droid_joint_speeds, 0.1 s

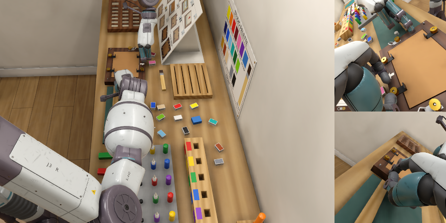R joints 48 28 -76 103 59 -39 -17, 464 168 12, 2 23 -97, 15 96 23, 0, tips 44 96 117, 40 136 149, 7 50 80. L joints 73 54 -93 77 -57 65 79, 605 337 25, 0 -2 -100, 29 96 -2, 12, tips 25 -35 134, 26 -79 135, 9 -55 93. Torso joints 563. Base. Camera 285 -734 988, 25 60 -76, 94 -34 4

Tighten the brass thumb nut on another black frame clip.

[0.00, -0.01, 0.00, 0.00, -0.01, 0.00, 0.01, 1.00, 0.000, 0.000, 0.000, 0.000, 0.000, 0.000, 0.000, 0.000, 0.000, -0.03, 0.03, 0.05, -0.21, 0.07, 0.15, -0.21, 0.93, 0.000, 0.000, 0.000, 0.000, 0.000, 0.000, 0.000, 0.000, 0.000, 0.000, 0.000, 0.000, 0.00]
